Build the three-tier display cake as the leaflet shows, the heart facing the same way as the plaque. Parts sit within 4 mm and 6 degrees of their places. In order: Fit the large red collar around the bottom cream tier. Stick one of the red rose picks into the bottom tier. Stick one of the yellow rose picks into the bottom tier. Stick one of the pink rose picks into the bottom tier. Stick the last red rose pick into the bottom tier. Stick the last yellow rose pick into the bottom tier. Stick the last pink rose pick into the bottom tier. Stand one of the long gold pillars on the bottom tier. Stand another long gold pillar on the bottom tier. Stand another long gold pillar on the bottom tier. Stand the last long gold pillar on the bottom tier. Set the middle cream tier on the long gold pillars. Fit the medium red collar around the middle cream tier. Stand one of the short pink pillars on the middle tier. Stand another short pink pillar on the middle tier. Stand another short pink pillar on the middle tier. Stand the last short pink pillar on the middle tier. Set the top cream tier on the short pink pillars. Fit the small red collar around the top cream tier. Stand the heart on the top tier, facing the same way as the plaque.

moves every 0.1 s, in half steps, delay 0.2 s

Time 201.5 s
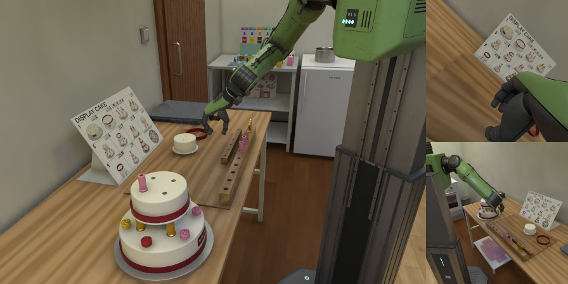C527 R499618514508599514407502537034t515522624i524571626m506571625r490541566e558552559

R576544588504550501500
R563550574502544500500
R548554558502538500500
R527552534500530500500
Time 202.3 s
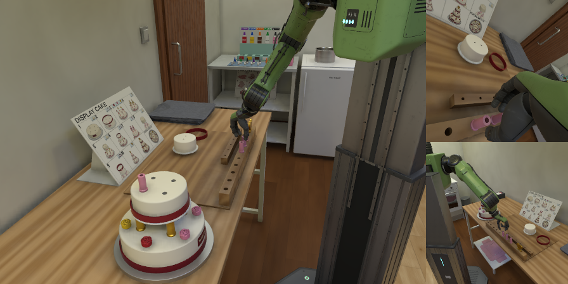C527 R522638543515598509446500584034t515522624i524571626m506571625r490541566e571549562

hold
R500502500500502500500t500504500i500495500m500496500
R500516502500508500500t500505500i500494500m500495500
R501530504500516500500i500494500m500495500
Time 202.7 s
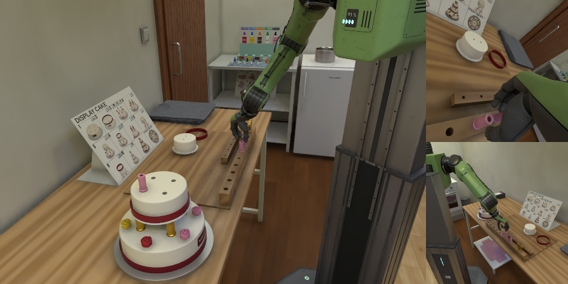C527 R522639543515598509448500585034t515522624i524571626m506571625r490541566e571550561

R501534504500516500500t500504500i500494500m500495500
R500528502500514500500t500504500i500494500m500495500
R500516500i500494500m500495500
Rt500504500i500494500m500495500
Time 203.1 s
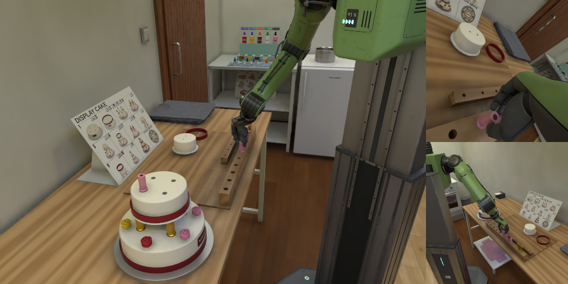C527 R522645544516598508456500590021t515528624i524563626m506564625r490541566e573555558

Rt500501500m500495500
Rt500499500i500499499m500495500
Rm500495500
Rm500495500
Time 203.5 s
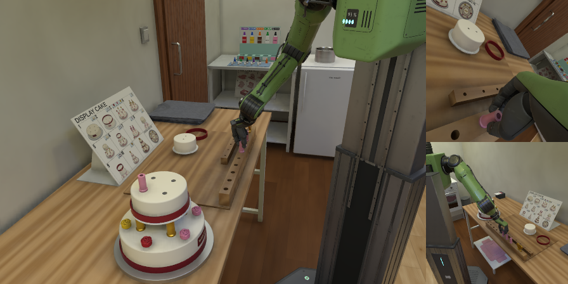C527 R522646544516598507458500591014t515529625i524558626m506558626r490541566e573557556

Rt500505499i500497499m500499499
Rt501511498i499495499m500498498r500500498
Rt500510498i499496499r500500497
Rt501509498i499495499m500496498
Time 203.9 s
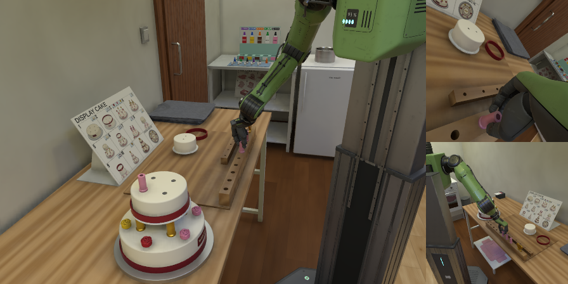C527 R522646544516598507458500591013t515528624i524558625m506555626r490541566e573557556

Rt501510497i499494498r500500497
Ri499493498m500495497r500500497
hold
R500496498r500500497
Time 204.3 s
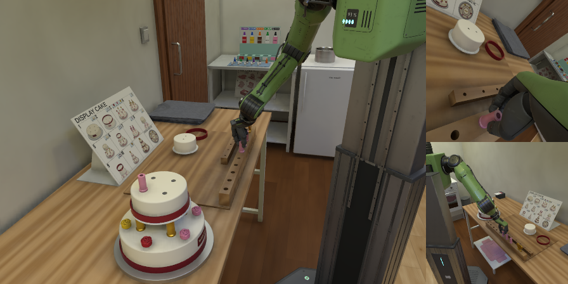C527 R522646544516598507458500591011t515531624i524558625m506556625r490541562e573557556

R500482498500492500500m500496499
R502466498500484500500
R500452498500478500500r500501498
R497442491500472500500
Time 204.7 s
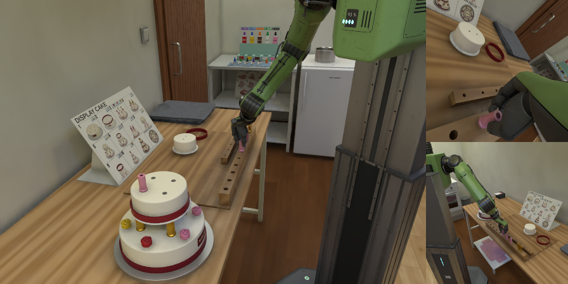C527 R522644544515598508455500589011t515530624i524558626m506555625r490541559e573556557

R481430467500466498500
R465424438498460498500r500501498
R446432417498454498500t501511497i498493497
R438444406499452496500t501512497i498492497m499495497r499501499
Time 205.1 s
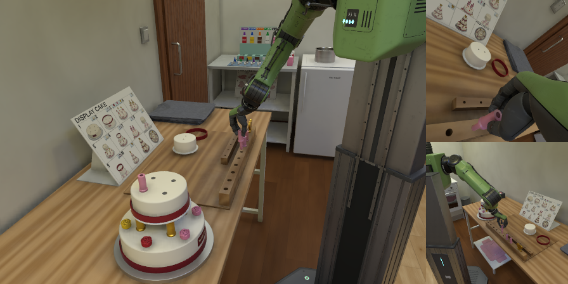C527 R519630539513598511436500577011t515531624i524558626m506555625r490542557e568545565

R434452401497448495500t501511497i498493497m499496497
R436454399496444497500t501510498m500497498
R441454396496440499500
R448456393498438500500t501512497m500496499
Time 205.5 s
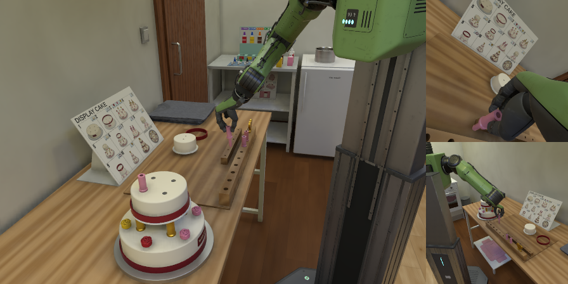C527 R506618519511598515412503548010t515531624i524557625m506554624r489543556e560547563

R456460388498438502500t502514496i498492497
R459466384499440504500t502515495i498491497m500495497
R459468383499446504500
R457472382499452504500
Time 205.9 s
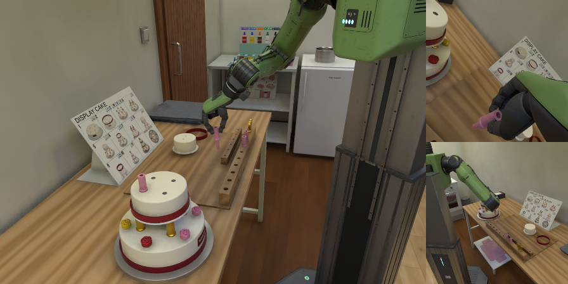C527 R495609496504599516400503505010t515531624i524558625m506555625r489543556e558560552

R455472384500458502500t501509498i498492498m500497499
R453472386500462502500i498492497
R450470387500466502500
R450466387500466502500
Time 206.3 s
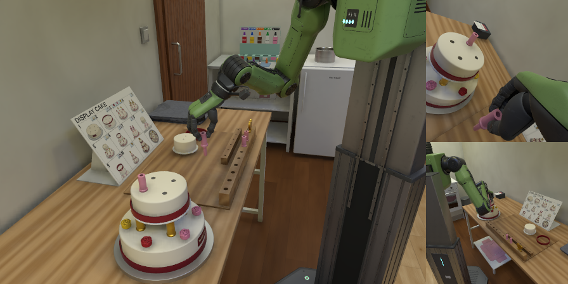C527 R485603471496599516404501472011t515531624i524558626m507555625r489543556e556578528

R450464389500466500500
R450466387500468500500
R452468388500468500500
R454472390500468502500t501511497
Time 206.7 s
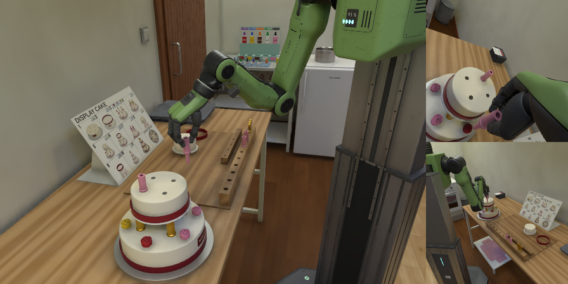C527 R474596447492599515414500449011t515530624i524558625m507555625r489543556e547585498

R462490403500474502500t502513496i499492497m499496498
R472510421498480502500t502514496i498491497m499495498
R483528451498488502500t502515496
R493538479500494500500i498490496
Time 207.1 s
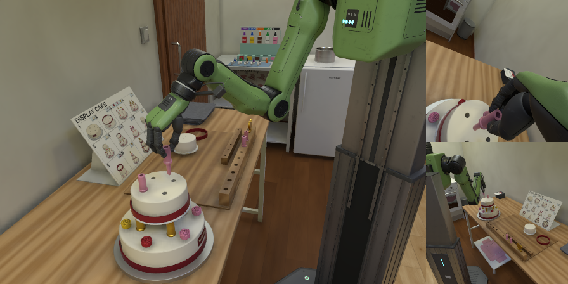C527 R465592425489599513426500432010t515531624i524558625m506555625r489543556e538581476

R499528494t501512497i498491497m500497499
Rt501509497
Ri498492497
Rm500497499
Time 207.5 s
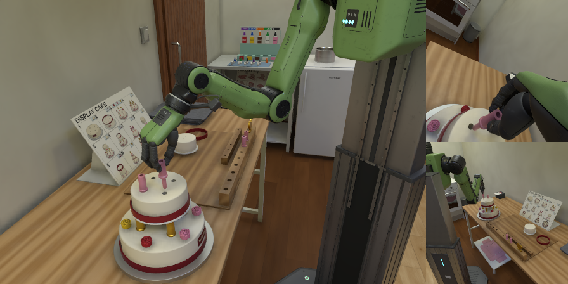C527 R463598421488599512430500429010t515531624i524558626m506555625r489543556e538580472

R500502500498500502500
R500506502496504501500
R501512504491510503500
R501516504488512502500
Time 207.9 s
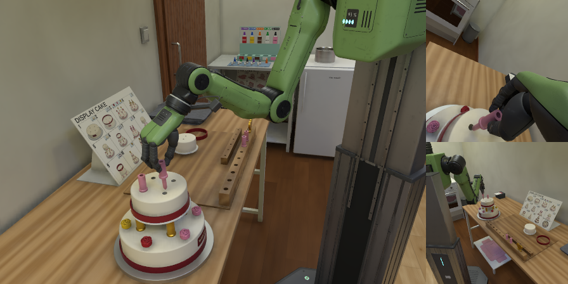C527 R463598421487599511429499429011t515531624i523558625m506555625r489543556e538580472

R501520504488512502500
R500522502491508503500
R500524500496504501500
R500524500
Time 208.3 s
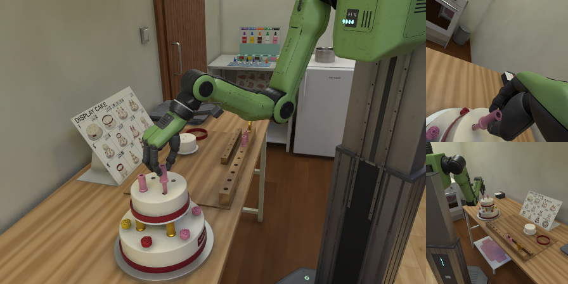C527 R463602421487599505424493436011t515531624i523558625m506555625r489543556e542582475

R500524500
R500522500
R500518500
R502516500
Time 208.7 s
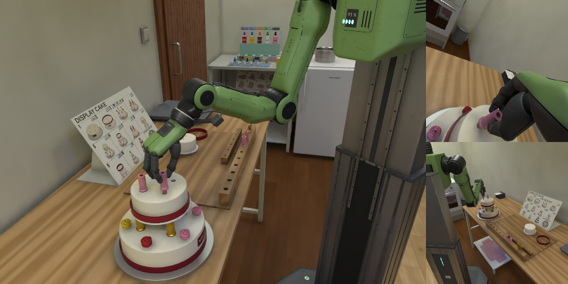C527 R463607421487599504423492437011t515531624i523558625m506555625r489543556e543583476

R502514500
R500508498
hold
hold
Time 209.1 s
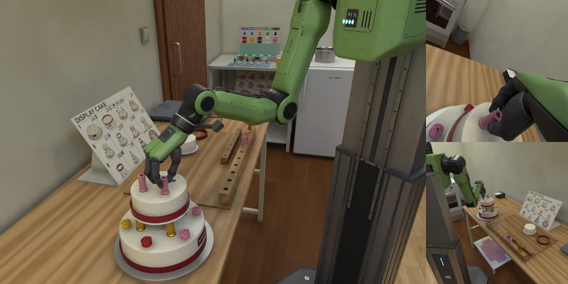C527 R463611421486599504423492437011t515531624i523558625m506555625r489543556e544583477

hold
R500498500t500505499i499496499m500499500
Rt500501500i500499500m500499500
R500496500t500498500i500501500m500501500
Rt500497500i500503500m500503500
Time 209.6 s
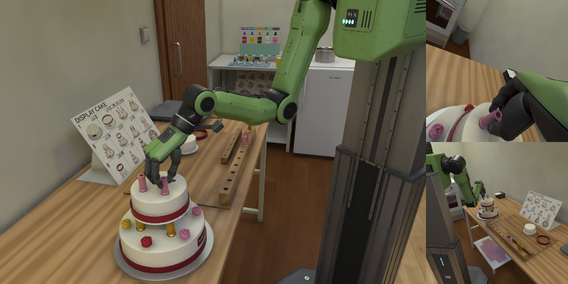C527 R463610421486599504423492437011t515530624i523558626m506555626r489543556e544583477

Rt500496500i500504500m500505500
R502498500t500493500i500510500m500513500r500499502
R500496500t500493500i500510500m500514500r500499505
R500492500t500497500r501499505
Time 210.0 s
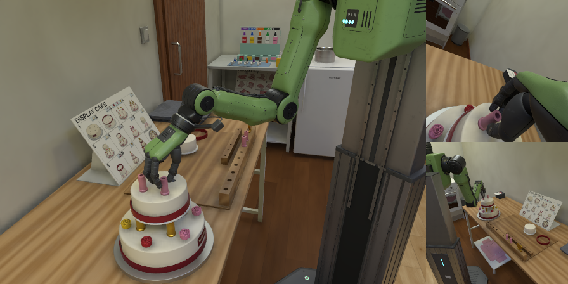C527 R463610421486599504423492437019t515526624i524562626m506559626r489543556e544583477

R500474500r501499506
R503454505r500499505
R513446532500508500500r500499504
R525452564500514500500m501500500
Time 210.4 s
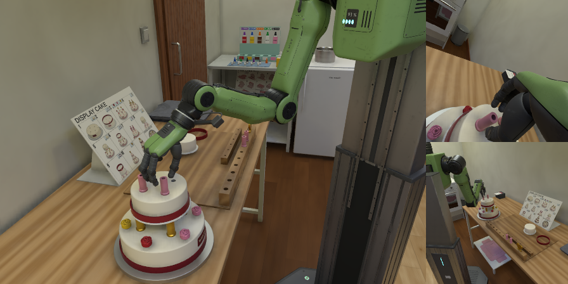C527 R463606421486599504423492437034t515522624i524571626m506572626r490541563e544583477

R538480593500520498500r500500501
R546506608500524498500r500500501
R549522615502526498500
R550526613502526498500
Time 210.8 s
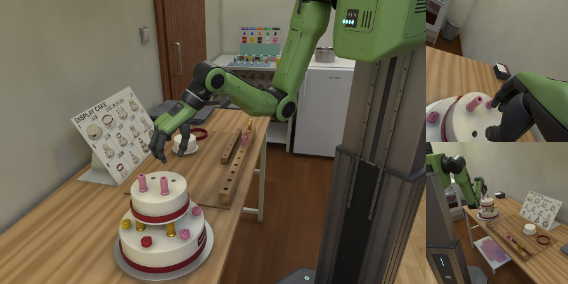C527 R469599436487599505416492446034t515522624i524571626m507572626r490540565e545584485

R552528613502526498500
R550526613502524498500
R550522613505526497500
R547520614505528495500
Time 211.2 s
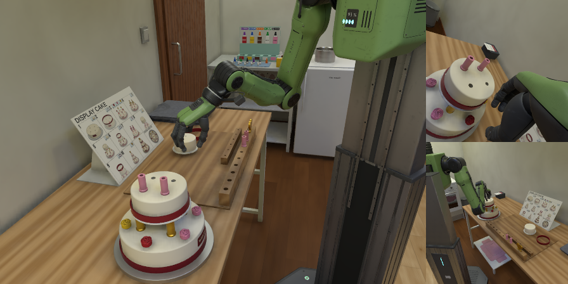C527 R480604460489599509407493463034t515522624i524571626m507572626r490540566e555584512

R543520616503532494500
R539518617503536494500
R535520617503546492500
R535524617503554492500
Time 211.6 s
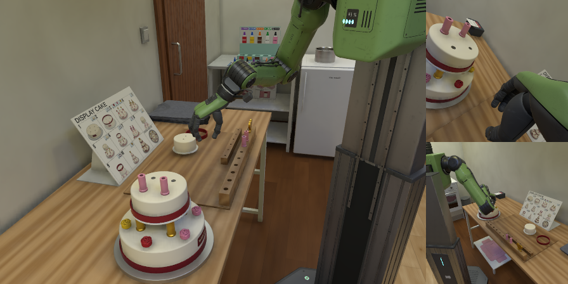C527 R490609485495599512401497483034t515522624i524571626m507572626r490540566e559570541

R539530613503560494500
R546534610505562497500
R552536607504560499500
R561536602504556501500
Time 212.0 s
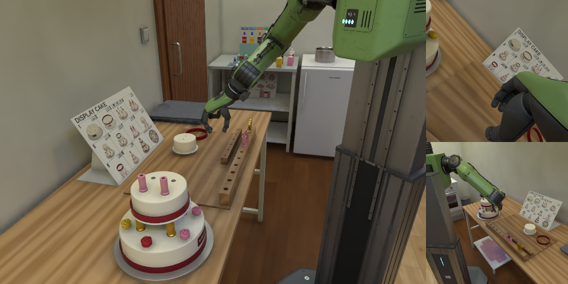C527 R499614510505599514403501523034t515522624i524571626m507572626r490540566e556550560

R567536601504550501500
R570536600504544501500
R566540597504538501500
R559544594502534500500
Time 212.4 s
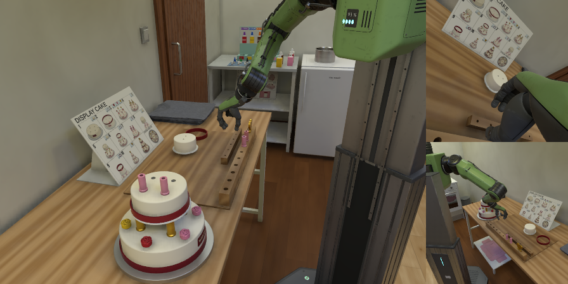C527 R512622533510598514419500558034t515522624i524571626m507572626r490540566e557538567

R546548582502528500500
R534548566500522500500
R522548544500518500500
R511542524498512500500
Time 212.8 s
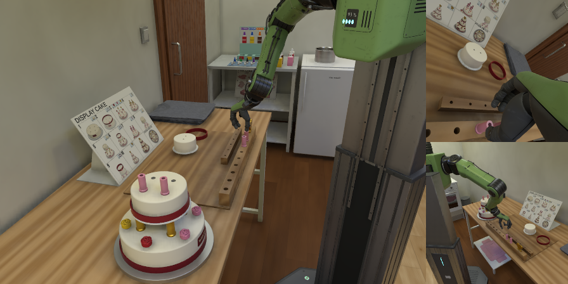C527 R524632551513598512434499575034t515522624i524571626m507572626r490540566e561532570

R503524509498506500500
hold
hold
hold
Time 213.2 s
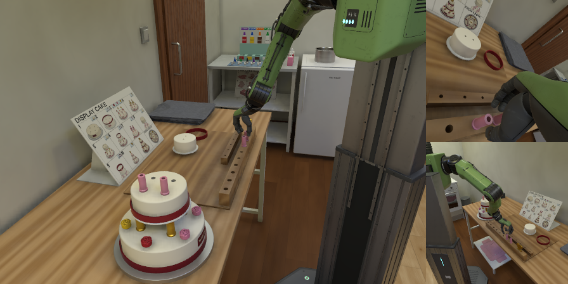C527 R526639556514598510440500580034t515522624i524571626m507572626r490540566e568537569

hold
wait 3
R499516504500506500500t500505500i500494500m500494500
R499534506500512500500
R500536502500514500500t500505500i500494500m500494500
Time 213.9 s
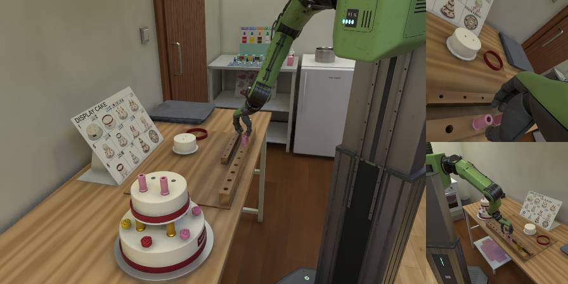C527 R526639556514598510441500580034t515522624i524571626m507572626r490540566e568537569

R500528500500512500500t500504500i500494500m500494500
R500516500t500504500i500494500m500494500
Rt500504500i500493500m500494500
R500500500t500504500i500493499m500494499
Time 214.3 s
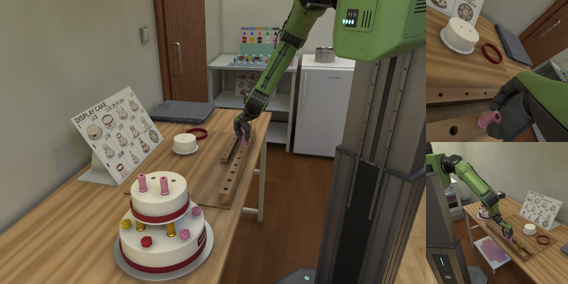C527 R526646557515598509448500585019t515528624i524562626m507563626r490540566e572545565

Rt500499500i500498499m500494499
Rm500494500
Rt501506499i499497499m499499500
Rt501513497i499494499m499499499r500500498
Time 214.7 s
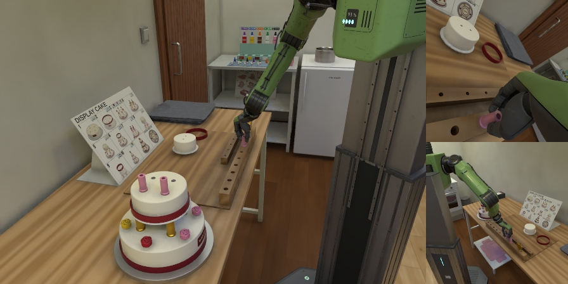C527 R526646557515598509448500586014t514528625i524558626m507557625r490540566e572546564

Rt501511497i499495499r500500497
Rt501510497i499494498m500497498
Rt501511497i498492497m500495497r500500497
Rt501512497r500500497
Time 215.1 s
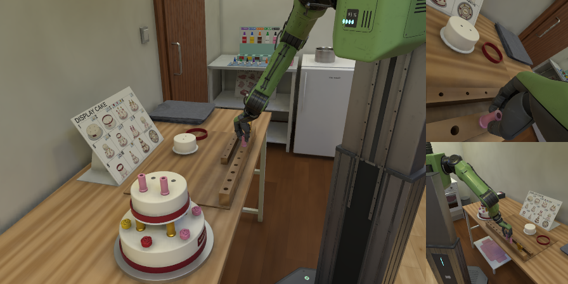C527 R526646557515598509448500586012t514531624i524558626m506557626r490540564e572546564

hold
Rr500500497
R500496500t502513496
R500482500500494500500i499492497r500501497
R500466498500488500500t502514496
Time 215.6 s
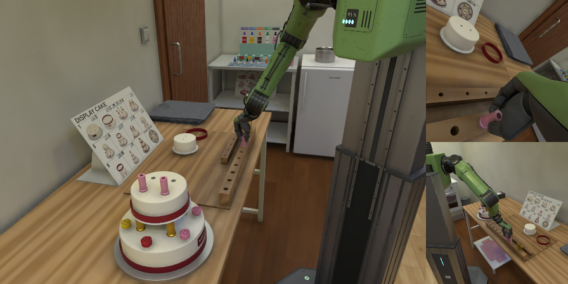C527 R526646557515599509448500586011t514531624i524557626m506556625r490540560e572546564

R501452494502484498500i498491497r500501498
R498444486502482498500m500495498r500501498
R482436457502478500500t502514496
R467432426500474500500r500501499
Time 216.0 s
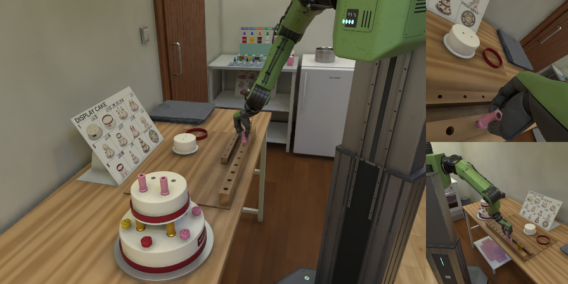C527 R526640557514598511442499581011t514531624i524557626m506556625r490541557e568539568

R453436408500470498500t502515495i498490496m499494497
R444444400500466498500t502516495r500501500
R436452399500466498500
R433458399498466500500
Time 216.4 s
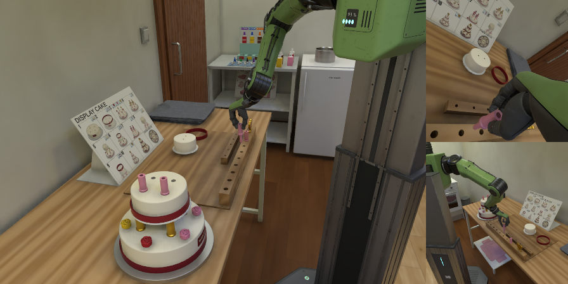C527 R519626543512598514427499569011t514531624i524558626m506557625r490543556e558532570

R431460398498466500500
R430462400498464500500
R428462400498462500500
R430462400498460500500
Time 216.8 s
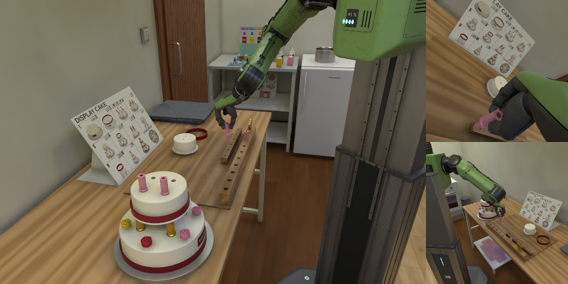C527 R505617522509598516413500549010t514532624i524557626m506556625r490543556e557545564

R432462399498460500500
R434462399500460500500
R433462397500460500500
R433462397498462502500
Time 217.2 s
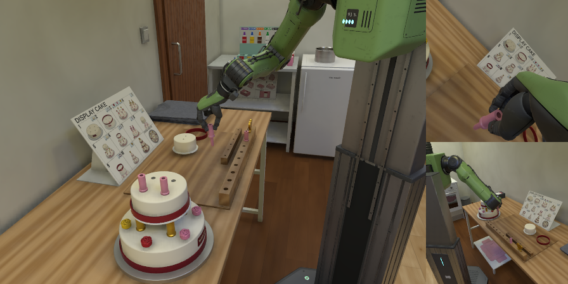C527 R490608500504598517403500522010t514532624i524557626m506556625r490543556e554563549

R435464397498462502500
R437464395500462500500
R437464395500464500500
R437466395500466502500t503515496i498489496
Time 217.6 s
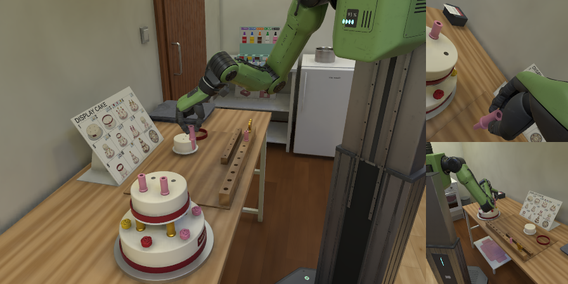C527 R476601478499599517400500494010t514532624i524557626m506556625r490543556e545577526

R437468395500466502500
R441472396500466502500
R451490408500470502500
R461510425500476502500
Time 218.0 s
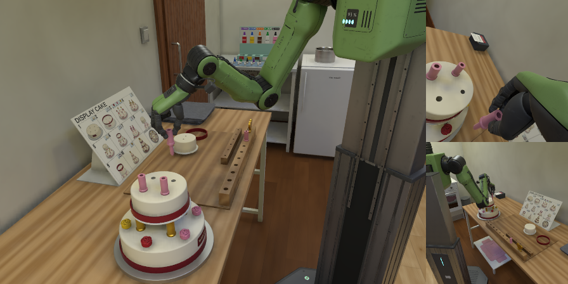C527 R462593456495598517405500469010t514531624i524557625m506556625r490543556e534580500

R477530454500484500500
R491538478500492500500
R499528494
R502510500
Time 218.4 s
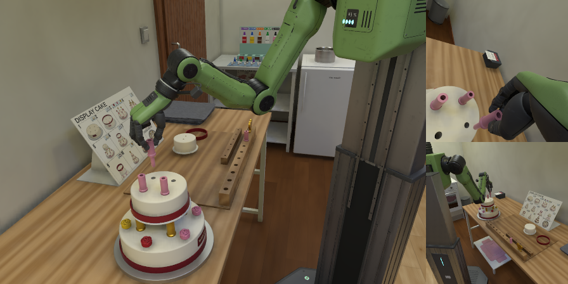C527 R453594440492598516412501452010t514531624i524557626m506556625r490543556e530578485

hold
Rm500495498
hold
hold
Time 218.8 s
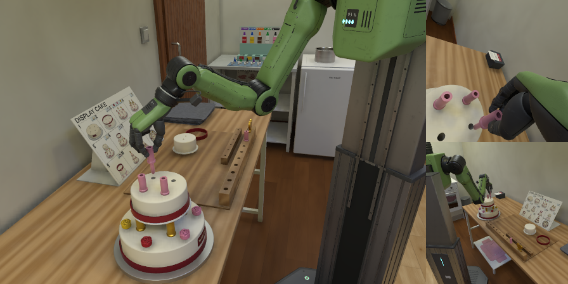C527 R452598439492598515413500451010t514531624i524557626m506556625r490543556e531579485

hold
R502500498
hold
hold
R500500500i498488495
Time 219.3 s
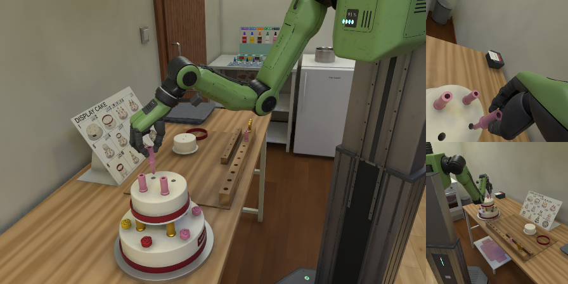C527 R453598439492598515413500451010t514531624i524557626m506556625r490543556e531579485

hold
R500504500498502502500
R500510500494504501500
R498514502491508503500
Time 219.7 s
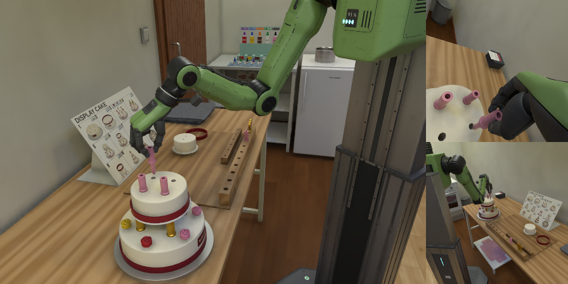C527 R453598439492599515413500451010t514531624i525557625m506556625r490543556e531579485

R497518504491508503500
R499522504491506503500
R502524502
R500524500
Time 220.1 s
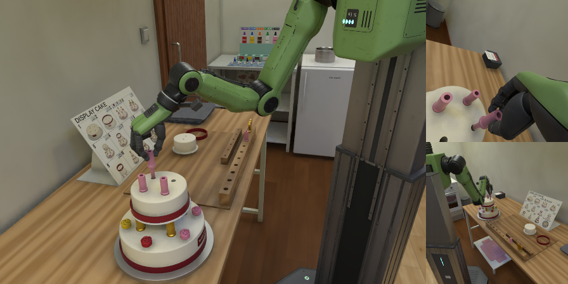C527 R452602439491599510410496456010t513531624i525556625m506556625r490543556e533580487

R500524498
R500522498
R502520500
R500518500500498500500t504516495i496488495m500496498
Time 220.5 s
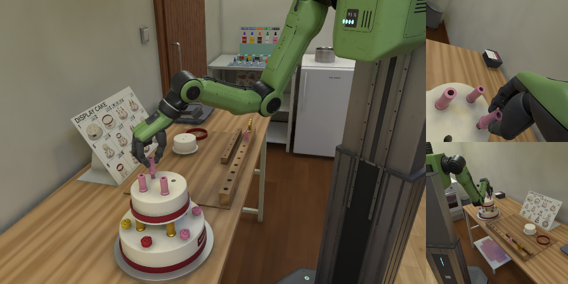C527 R452607439490599508410495456010t513531624i525556625m506556625r490543556e535581488

R500516500
R500510500
hold
hold
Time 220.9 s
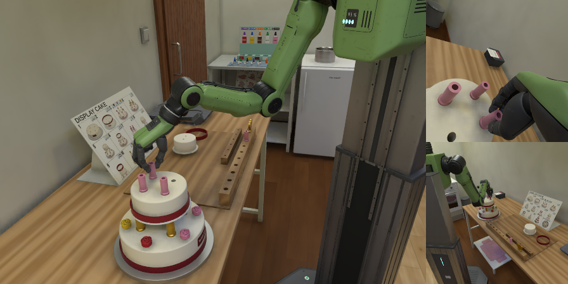C527 R452610440490599509411495455010t513531624i523557625m506556625r490543556e536581488

Rt503512497i498491497m500497499
Rt501504499i499497499m500499500
R500498500t500499500i500501500m500501500
R500496500t500498500i500502500m500502500
Rt500497500i500503500m500503500
